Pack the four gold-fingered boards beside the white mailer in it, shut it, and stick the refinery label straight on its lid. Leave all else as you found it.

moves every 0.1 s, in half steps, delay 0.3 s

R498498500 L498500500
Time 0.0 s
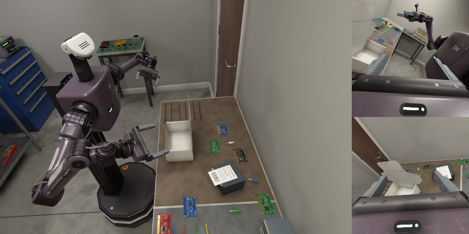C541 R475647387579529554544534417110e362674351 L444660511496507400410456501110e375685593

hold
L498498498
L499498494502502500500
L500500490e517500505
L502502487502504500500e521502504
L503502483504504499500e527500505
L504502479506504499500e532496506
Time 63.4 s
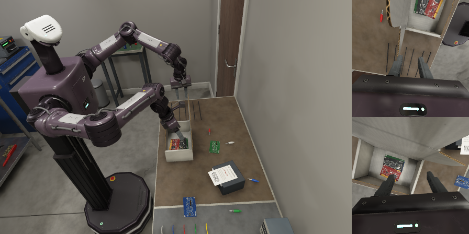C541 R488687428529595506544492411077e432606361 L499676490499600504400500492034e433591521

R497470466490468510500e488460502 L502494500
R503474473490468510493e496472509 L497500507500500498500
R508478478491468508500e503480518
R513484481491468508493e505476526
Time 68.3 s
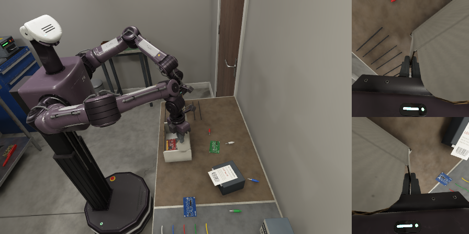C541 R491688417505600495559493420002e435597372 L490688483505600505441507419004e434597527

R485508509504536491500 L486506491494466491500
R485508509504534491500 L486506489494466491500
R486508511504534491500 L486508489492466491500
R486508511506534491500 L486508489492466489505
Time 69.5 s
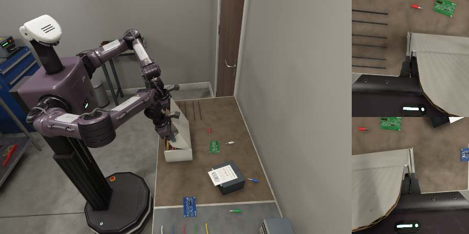C541 R481694425539592501498502400002e431605359 L481694475539592500502500400002e431605540

R486534501499500472500 L484536501500502471500
R488532500499500472500 L486536501501502473500
R490526500498500480500 L490530500500500480505
R492516502500500488500 L492520500500500488512
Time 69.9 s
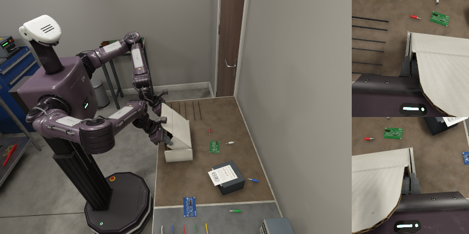C541 R478701425562579501498502400002e431610358 L478700475562579501503499400002e432610541

R494508501499500496500 L494512501499502496500
hold
L496506501
hold
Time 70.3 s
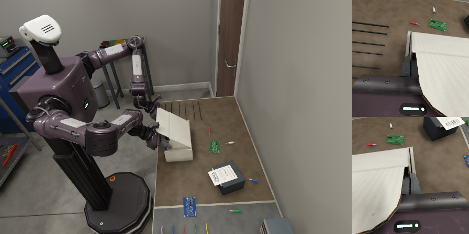C541 R477705425572570501499503400002e432614359 L477704475572570500503498400002e433614540

hold
L494496501
L480480500
L468468504
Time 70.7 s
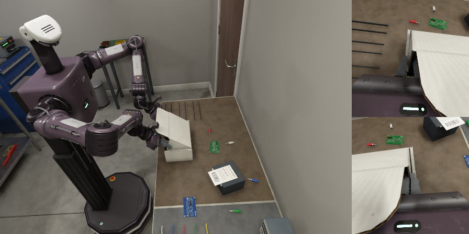C541 R477705425572570501499502400002e432614359 L477705475571571500502498400014e433614540

L466472525497502505500
L472482546492504510503
L489490549483506516500
L505492538477508519506
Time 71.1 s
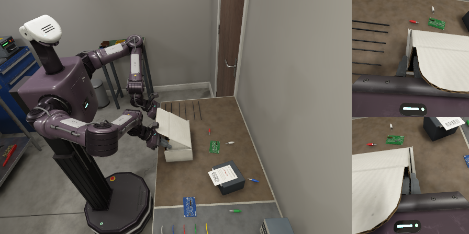C541 R477705424572570501499502400002e433614359 L471700477569572499501497400014e430612544

L518488519475510519500
L525486503476510521504
L526486497476510521500
L524486497476510521504
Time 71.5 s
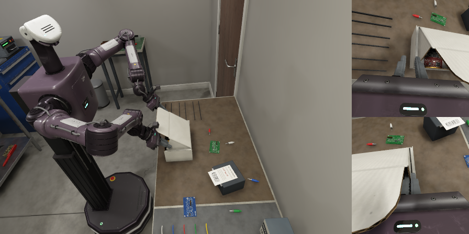C541 R477705425571570500499502400002e433614359 L472698485559579484497482402020e414610563

L524484497476510521500
L524484497476510523504
L522484498478510523500
L522482498478510521504
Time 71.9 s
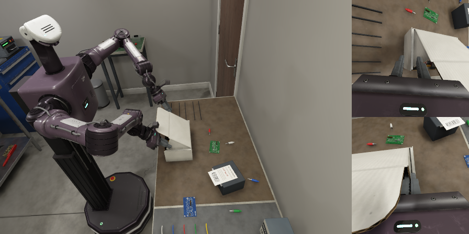C541 R477705425571570501499502400002e433614359 L478695485544583464495463407028e408611568

L520484498476510521500
L522484496476510521517
L519488484478508521500e529500480
L515494471481508518524
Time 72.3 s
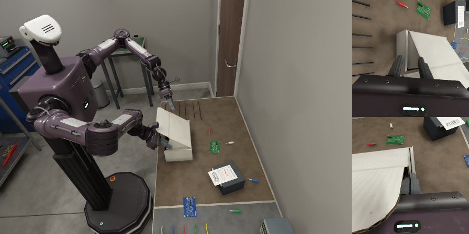C541 R477705425571570501499502400002e433614359 L483692485526580447496446416036e409611567

L507504462486506513500
L502510457491504508524
L502510457493502505500
L501508463495502505500
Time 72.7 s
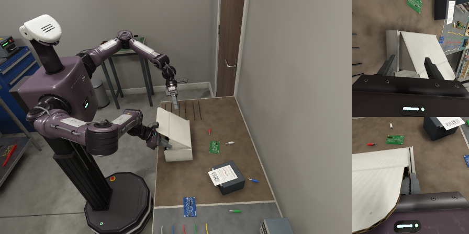C541 R477705425571570501499502400002e433614359 L487691479512574434499434425074e415612563

L500506480
L498500492
hold
hold
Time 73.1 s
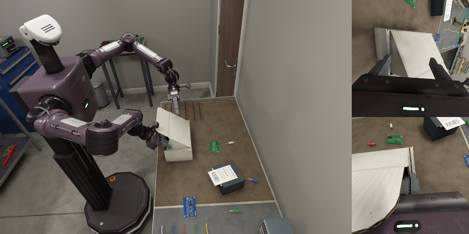C541 R477705425571570501499502400002e433614359 L488693472508572432500431427091e420615559

hold
hold
hold
L500498498
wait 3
L495516485
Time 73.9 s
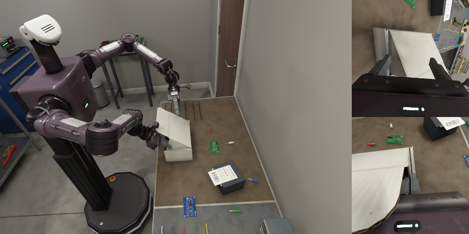C541 R477705425571570501499502400002e433614359 L488693472509572432500431427091e420615559

L492532471
L493536475
L495534487
L496532493
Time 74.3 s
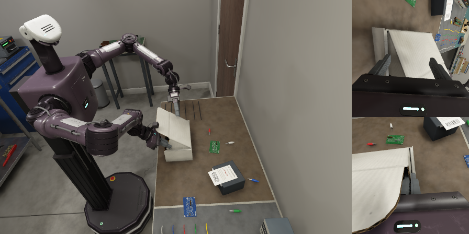C541 R477705425571570501499502400002e433614359 L487696469509572432500431427091e421617557

R500502498500500502512 L497526494
L497522496
L497520496498500500500
hold
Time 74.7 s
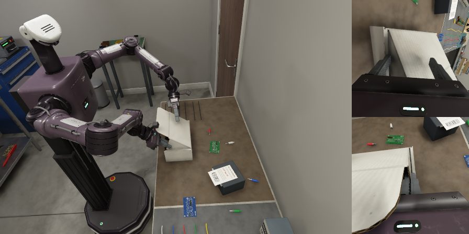C541 R477705425571570501499502400002e433614359 L487701467509573432500432427090e423619556

hold
L497520496
R498496498
R481482498
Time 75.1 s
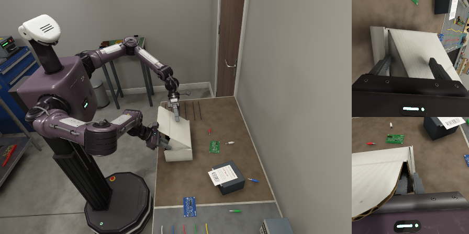C541 R477705425571570501499502400014e433614359 L487701467509573432500432427090e423619555

R464468495
R462466481500502500497
R465470466500502502496 L497520496500500500500
R468474460502500512500 L498524492510500500500
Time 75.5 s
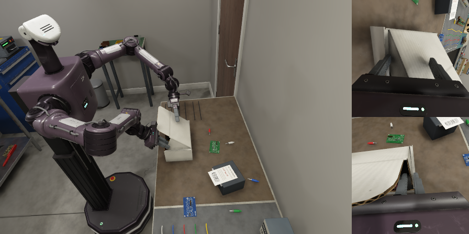C541 R472701424571571501499502400014e432613358 L487701467509573432500432427090e423619555

R466478464504498522500 L498530488523500502500
R463478479503496528497 L497532486531500500500e532480453
R460478494504496532500 L495534487533502500500e534476446
R458478502507498535497 L495534487531502500500
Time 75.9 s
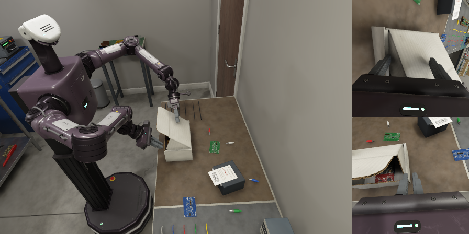C541 R464695417565576502499504400010e425609348 L487702466509579439501439421091e426617552

R460478514509496535500 L496534489531502500500
R465486541510496533500e506482511 L496536489531502500500
R473494569514496528500 L496534489529502500500
R481502591517496523500 L496530493516502501500
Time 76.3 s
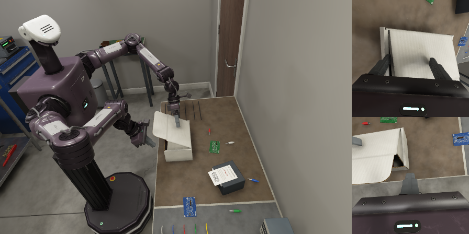C541 R455690418544590508500509400000e419605342 L487705465509592462501462408091e432610540

R488508602516496521500 L495524493504502499500
R491520600516498517500 L495520495
R493532591516498511500e537524552
R497542580516498507500
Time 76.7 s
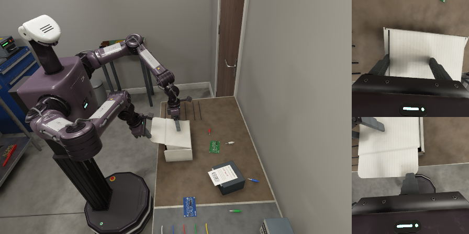C541 R451690436526595519501520402000e427605352 L487707464509597477501477403091e436608531

R499550569513498506500
R501558557511498504500
R501562545508500500500
R501564526506500501500
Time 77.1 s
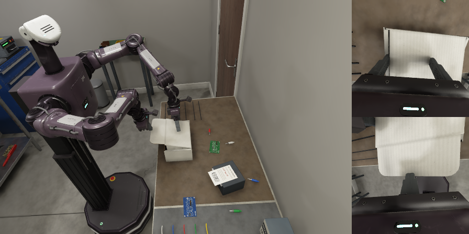C541 R450699454518594529500530405000e435612364 L487708464509597478501478403092e436608530

R500562510
R498556500
R495546497e501522506
R487520496e500508502 L495514495486502501500
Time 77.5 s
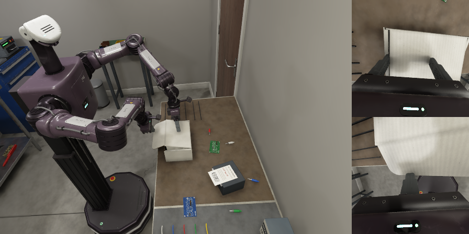C541 R450713461517593533500534406000e437621368 L487708464509597479501478402091e436608530

R479494496e499496496 L495510497478502500500
R473484497 L495508497471502500500
R475484499 L496506499471502500500
R486490501 L495510497478502502500
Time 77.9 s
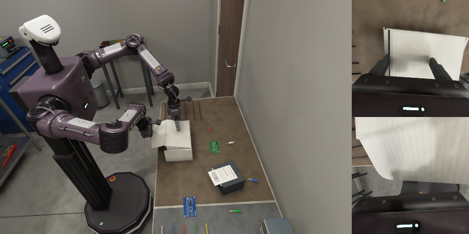C541 R447717461517593534500534406000e437623369 L487707464509596474501473404091e435608533

hold
hold
L497518494
hold
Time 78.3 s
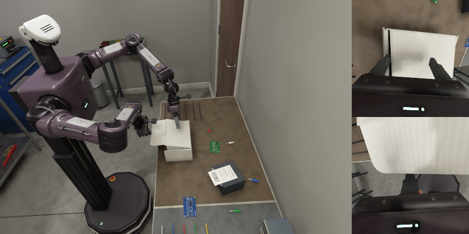C541 R444715461517593533500534406000e437623369 L487706465509592463501462407091e433610540

R500500498
R502500498
R506502497
hold
hold
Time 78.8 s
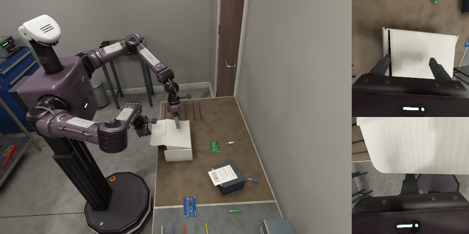C541 R444715461517593534500534406000e437623369 L487706465509592463501463407091e433610540

hold
R506480499501502496500 L495512497482502500500
R514462497500502492500 L496506501467502500500
R526470499500502492500 L496504503462502501500
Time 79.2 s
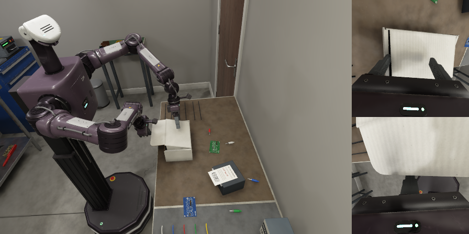C541 R444716461517593534500534406000e437623368 L487706465509592463501463407091e433610540

R537486501499504494500 L496506503462500501500
R545494499499502496500 L497506505463500499500
R551494498 L497508505467500500500
R553494498 L496512503478500500500
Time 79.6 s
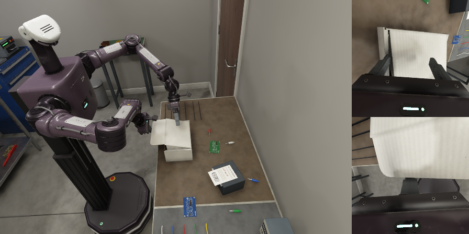C541 R449710461523592533500534406000e437620368 L487703466509582444500443418090e427615550

R551494498
R549496499501500504500e504490509
R544500497502498508500
R544498497500498510500
